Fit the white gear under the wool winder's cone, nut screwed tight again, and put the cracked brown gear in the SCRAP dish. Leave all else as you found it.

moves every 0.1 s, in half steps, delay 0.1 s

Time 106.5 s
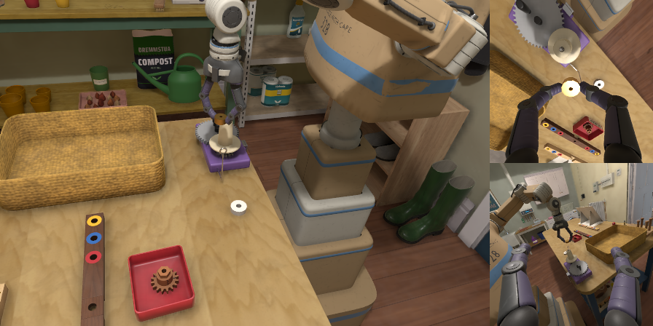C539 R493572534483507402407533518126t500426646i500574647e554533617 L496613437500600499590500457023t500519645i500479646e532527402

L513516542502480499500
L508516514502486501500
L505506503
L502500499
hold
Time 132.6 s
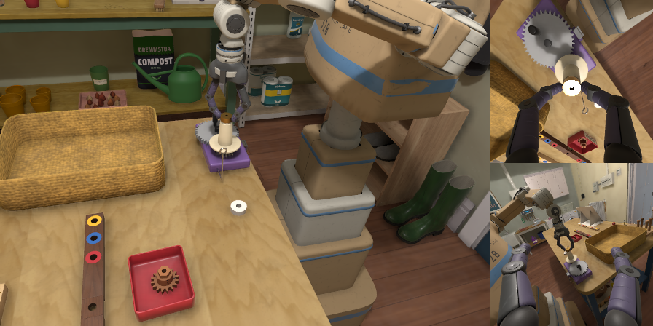C539 R493572534483507402407533518126t500426646i500574647e554533617 L498620446500600499593499463026t500523646i500480647e530533406

Lt500488496i500516494
L503498497501516502500t500486495i500519493e502494506
L503498497500560500500i500519493
L503498497500594500500
L503498497502608499500e508476512
L503498497502610499500
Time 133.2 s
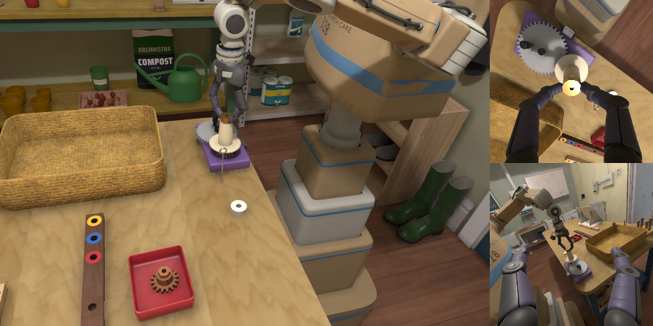C539 R493572534483507402407533518126t500426646i500574647e554533617 L498621446500600499563500422023t500521645i500481646e531529407

L503498497500608500500
L503498497500610500500
L503498497500610500500
L503498497500608500500e510478522
L503498497500608500500
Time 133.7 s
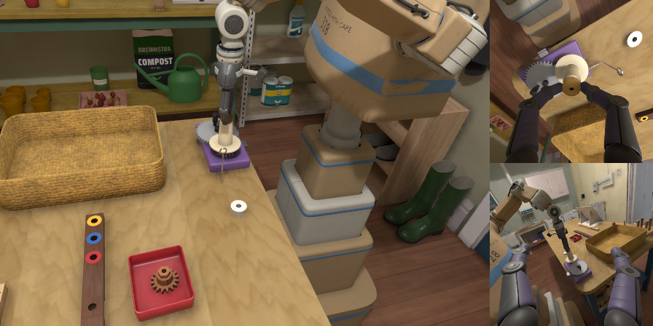C539 R493572534483507402407533518126t500426646i500574647e554533617 L498621446500600500464500407023t500521645i500481646e534523410

L501498498500608500500e503494512
L501498498500612500500e499504502
L501498498500610500500e496506501
L501498498500608500500
L501498498502608499500e499502504
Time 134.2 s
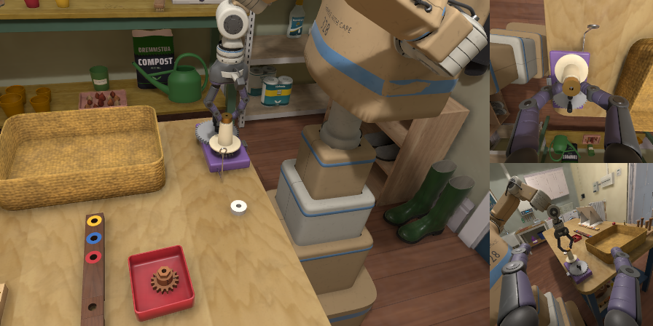C539 R493572534483507402407533518126t500426646i500574647e554533617 L498621446500600499401500485023t500520645i500480646e534522412

L504498499500610500500e498506501
L501498498500610500500
L501500498500610500500e499502504
L502500499502612499500e496508499
L504498499502610499500e499502502
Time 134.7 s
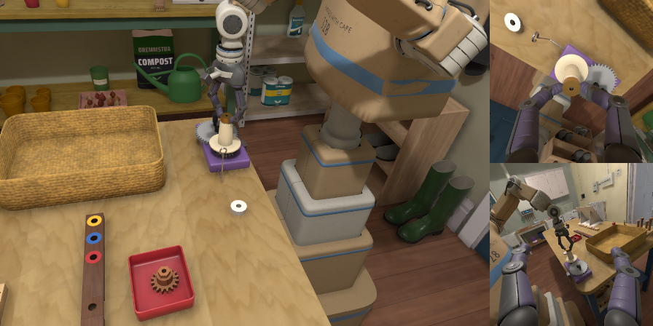C539 R494572534483507402407533518126t500426646i500574647e554533617 L498621446500600499437501578023t500520645i500480646e534522411

L504498499500608500500e499502504
L502500499500610500500e499504502
L502500499502612499500e498504501
L503498497502610499500e499500504
L504500499500610500500e500500506
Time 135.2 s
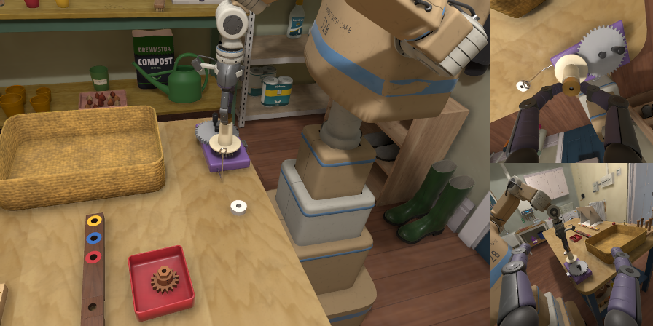C539 R493572534483507402407533518126t500426646i500574647e554533617 L498621446500600500535500594023t500520645i500481646e534522412

L502500499500610500500
L504500499500592500500
L504500499500550500500
L501498498502516499500
hold
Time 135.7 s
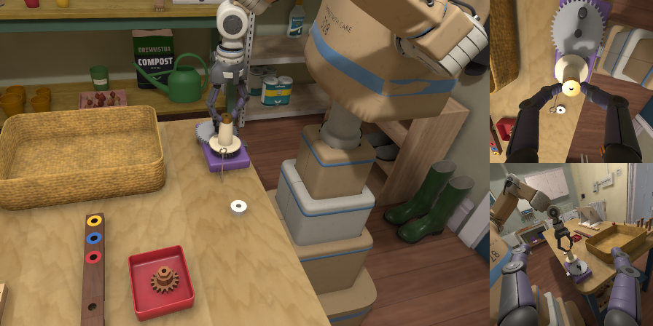C539 R493572534483507402407533518126t500426646i500574647e554533617 L498621446500600499589500545023t500520645i500480646e535520413

hold
L504500499t500493498i500512496
Lt500499500i500502500
Lt500502500i500498500
Lt500504500i500496500
Lt500504500i500496500
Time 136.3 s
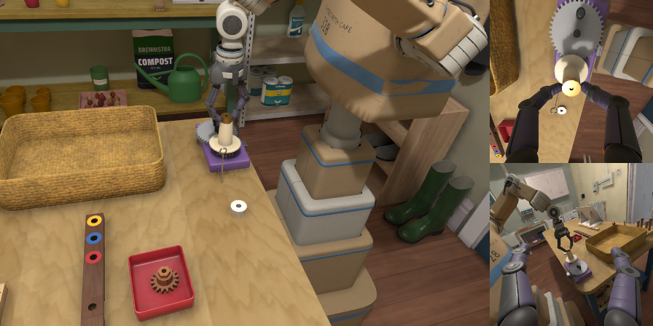C539 R493572534483507402407533518126t500426646i500574647e554533617 L498621446500600500590500544028t500523646i500478647e535520413

hold
Lt500501500i500497500
hold
L501496498500484500500t500501500
L501496498500442500500
L502498499500410500500
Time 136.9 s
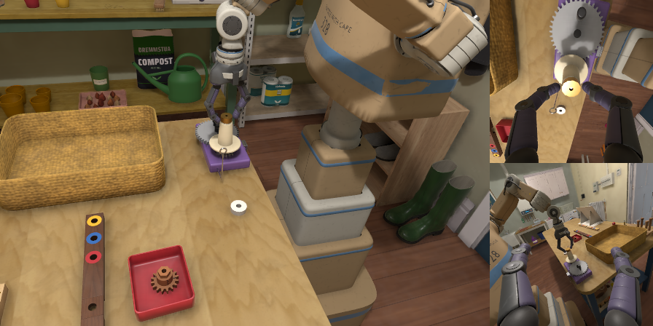C539 R493572534483507402407533518126t500426646i500574647e554533617 L498621446500600500584500554035t500526646i500474647e534521412

L504498499498400501500
L503498497498398501500
L504498499501398502500
L504498499501396502500
L503498497498396501500
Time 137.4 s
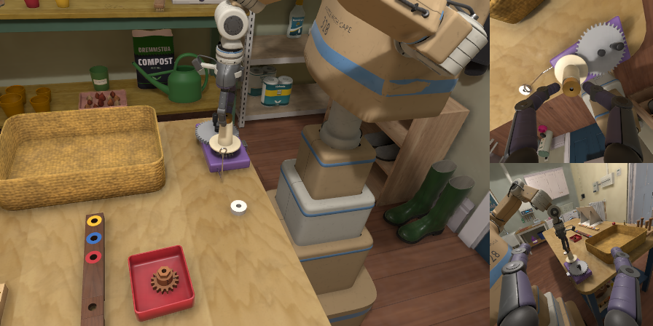C539 R493572534483507402407533518126t500426646i500574647e554533617 L498621446500600500503500600036t500526646i500474647e532527408

L503498497498398501500
L502498499500398500500
L502496499500398500500
L504498499500398500500
L504498499500396500500e497508503
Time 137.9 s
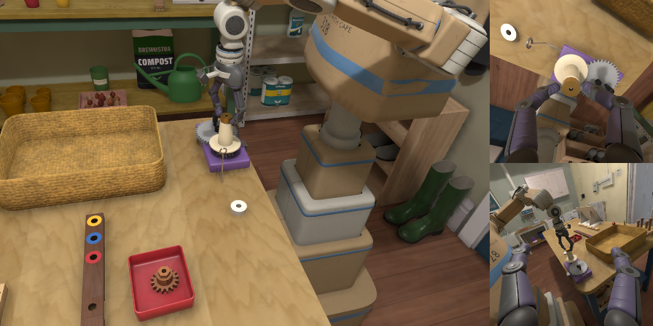C539 R493572534483507402407533518126t500426646i500574647e554533617 L498621446500600500419500558036t500526646i500474647e530533405

L504498499498398501500e502496506
L504498499498398501500e500500506
L501496498500396500500e499502504
L501496498501394502500e499504502
L503498497501396502500e500500506
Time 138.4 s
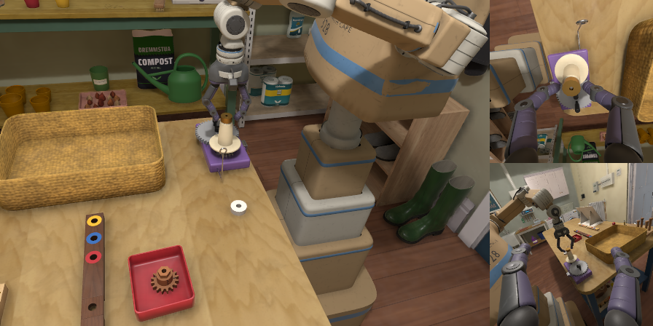C539 R493572534483507402407533518126t500426646i500574647e554533617 L498621446500600500407500464036t500526646i500474647e530532406

L504498499500400500500
L504496499500400500500e498502507
L504498499500396500500e500498506
L504498499500398500500e500498506
L502498499500398500500e500500506
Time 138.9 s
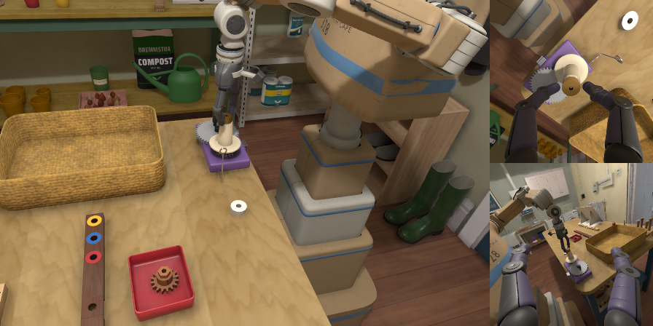C539 R493572534483507402407533518126t500426646i500574647e554533617 L498621446500600499478500403036t500526646i500474647e530532406

L501498498500396500500e499502504
L503498497501412502500
L503496497501452502500
L504498499500486500500
hold
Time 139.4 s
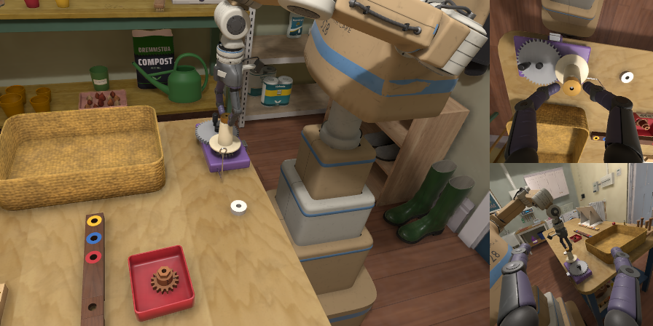C539 R493572534483507402407533518126t500426646i500574647e554533617 L498621445500600500546500411036t500526646i500474647e530533405

hold
Lt500496500i500505500
hold
Lt500496500i500505500
Lt500496500i500505500
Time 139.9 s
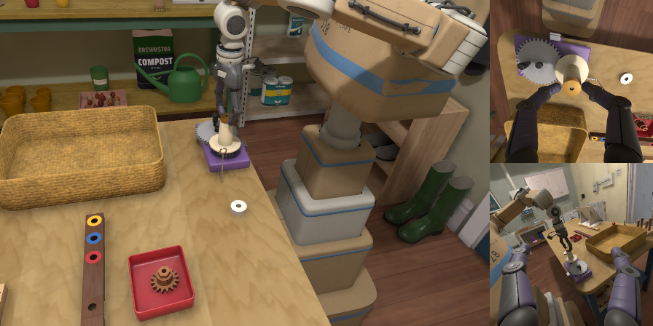C539 R493572534483507402407533518126t500426646i500574647e554533617 L498621446500600500546500411028t500523646i500478647e530533405

Lt500499500i500505500
Lt500497499i500505498
Lt500485494i500522490
Lt500474488i500537480
L503496497500518500500t500469484i500542474
L503496497500560500500t500470485
L503496497500594500500i500542474
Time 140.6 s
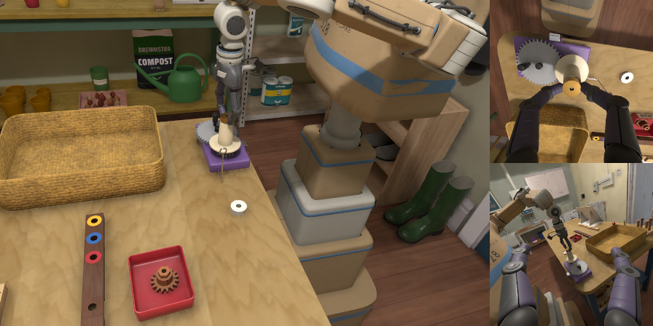C539 R493572534483507402407533518126t500426646i500574647e554533617 L498621446500600500526500404022t500520645i500481646e530532406

L501496498500606500500e508476514
L501496498500608500500
L503496497500608500500
L503496497500608500500
L501496498500608500500
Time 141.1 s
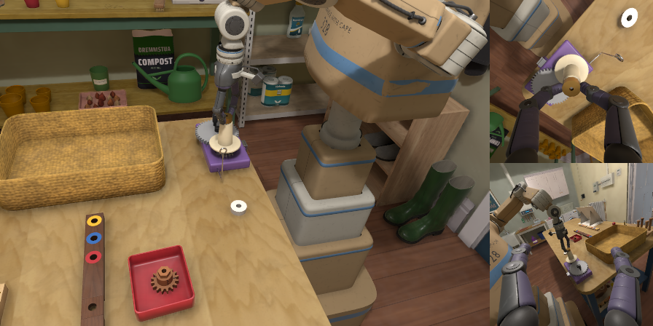C539 R493572534483507402407533518126t500426646i500574647e554533617 L498621446500600499431500428022t500520645i500481646e532527408

L501496498500608500500e510476520
L503496497502608499500
L503496497502610499500e505488511
L503496497500608500500
L503496497500610500500e502498508
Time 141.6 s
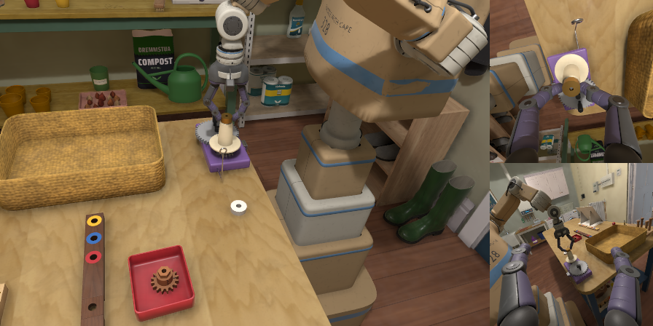C539 R493572534483507402407533518126t500426646i500574647e554533617 L498621446500600500401500512022t500520645i500481646e534522412

L503496497500610500500e498506501
L503496497500608500500e496508499
L503496497500608500500
L503496497502590499500e501498504
L503496497500550500500
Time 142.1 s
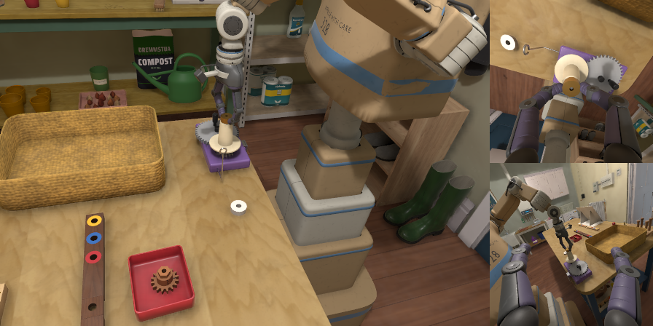C539 R493572534483507402407533518126t500426646i500574647e554533617 L498621446500600499459501591022t500520645i500481646e534522412

L503496497500514500500
hold
hold
L503496497500508500500
L503496497500518500500
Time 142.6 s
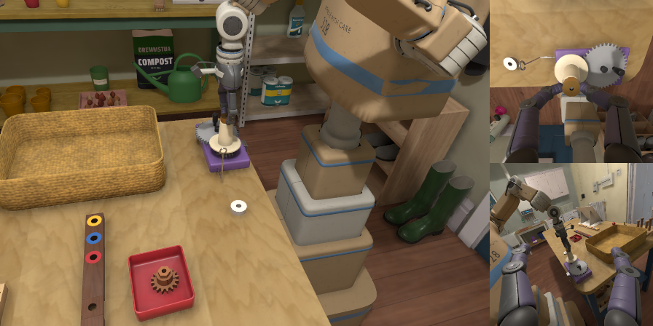C539 R493572534483507402407533518126t500426646i500574647e554533617 L498621446500600500473500596022t500520645i500481646e534522412

L503496497500520500500e496506501
L503496497500520500500
L503496497500520500500
L503496497500520500500
L503496497500522500500
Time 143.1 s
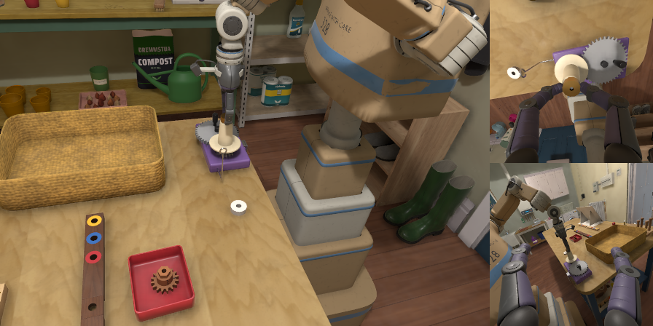C539 R493572534483507402407533518126t500426646i500574647e554533617 L498621445500600499491501600022t500520645i500481646e534522412

L503496497501522502500
L503496497501520502500
L503496497500520500500e499504502
L503496497500520500500
L502496499500522500500e495510497
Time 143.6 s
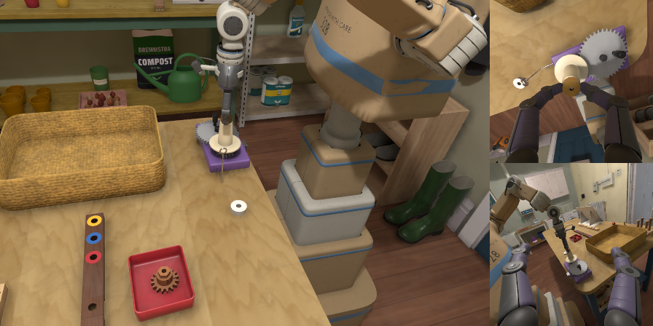C539 R493572534483507402407533518126t500426646i500574647e554533617 L498621445500600500513500599022t500520645i500481646e534521412

L503496497500522500500
L503496497500520500500
L503496497500520500500
L503496497500522500500
L503496497500522500500
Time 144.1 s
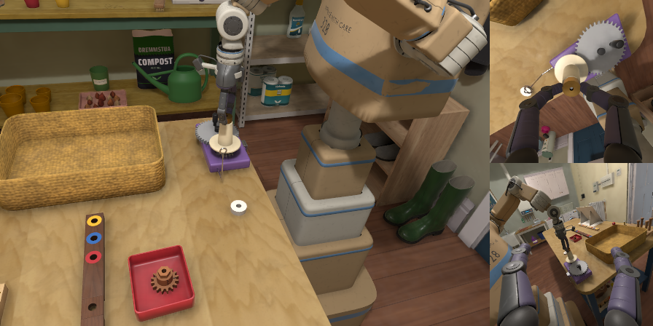C539 R493572534483507402407533518126t500426646i500574647e554533617 L498621445500600500530500595022t500520645i500481646e534522411

L503496497500520500500e499504502
L504496499500520500500
L503496497500522500500e496506501
L503496497500522500500
L504498499500492500500e500502506
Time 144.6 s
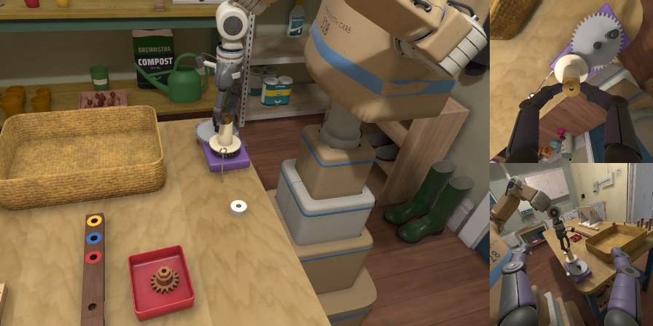C539 R493572534483507402407533518126t500426646i500574647e554533617 L498621445500600499548500588022t500520645i500481646e534522411

Le502500508
hold
hold
hold
L504496499500504500500
L504496499500508500500
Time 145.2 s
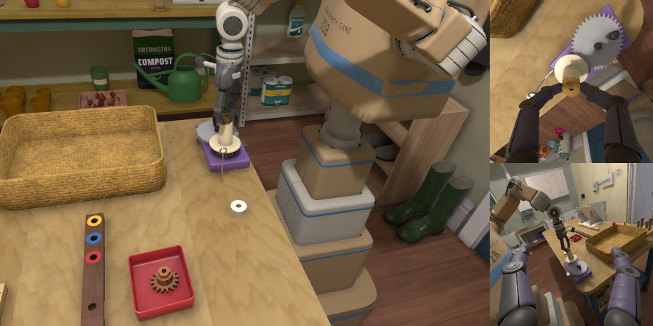C539 R493572534483507402407533518126t500426646i500574647e554533617 L498621446500600499543500590022t500520645i500481646e534522412

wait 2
Lt500477490i500534483
Lt500492497i500513496
Lt500501500i500499500
L503498497t500503500i500497500
Lt500505500i500496500
Lt500511501i500490500
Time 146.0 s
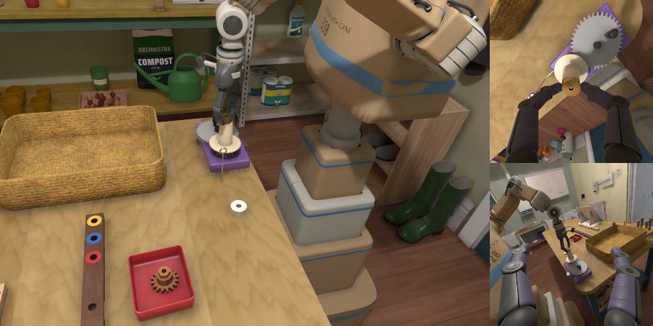C539 R493572534483507402407533518126t500426646i500574647e554533617 L498621446500600499546500589028t500523645i500478646e534522412

hold
Lt500505501
Lt500501500i500498500
hold
L502494499
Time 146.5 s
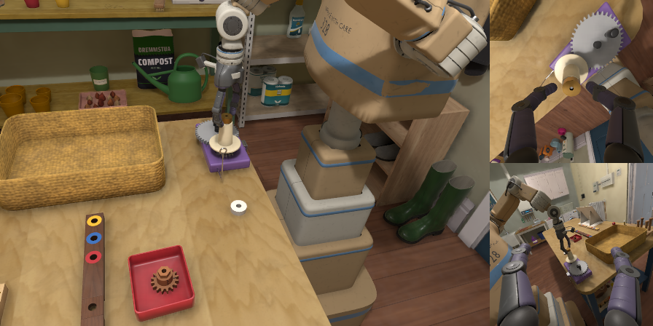C539 R493572534483507402407533518126t500426646i500574647e554533617 L498621445500600499546500589046t500532646i500469647e534522412

L502476499
L505456497501500502500
L520444480503500510500
L536438463505500517500
L551444445506500523500
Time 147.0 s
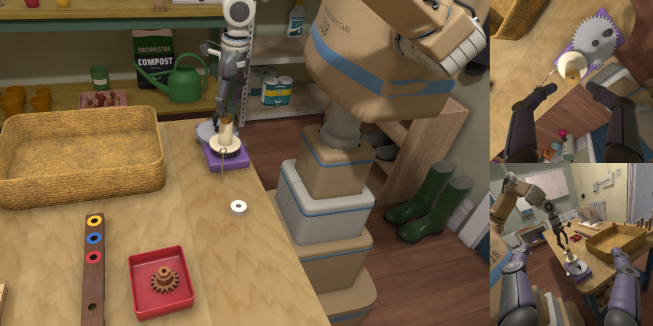C539 R493572534483507402407533518126t500426646i500574647e554533617 L501610442493600501546502589045t500532646i500469647e540513404

L559456436505500528500
L550468449504500524500
L536478465504500515500
L518488483502500508500
L507496494
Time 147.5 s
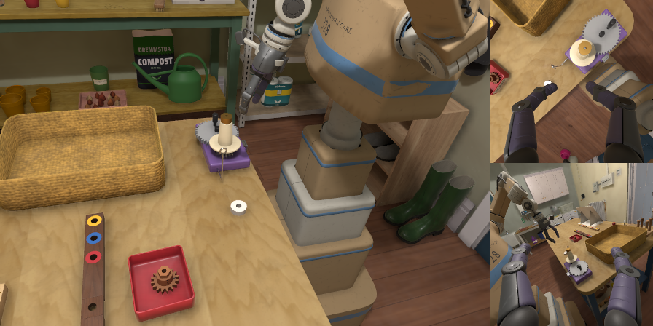C539 R494572534483507402407533518126t500426646i500574647e554533617 L512602431474596505545507589045t500532646i500469647e553505386

hold
hold
hold
hold
hold
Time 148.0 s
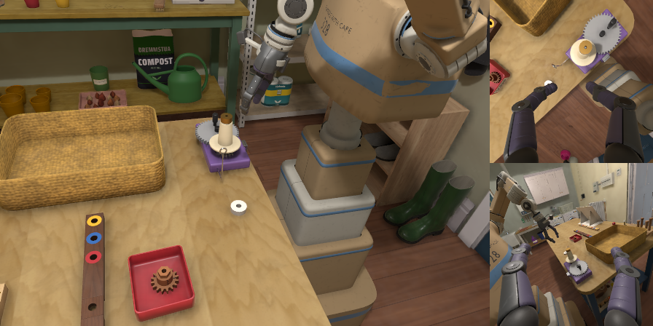C539 R493572534483507402407533518126t500426646i500574647e554533617 L512603431475597505545507589045t500532646i500469647e553505386

hold
hold
hold
hold
hold
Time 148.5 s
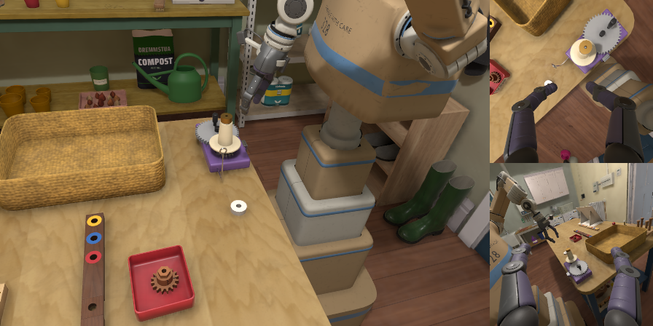C539 R493572534483507402407533518126t500426646i500574647e554533617 L512603431475597505545507589045t500532646i500469647e553505386

done
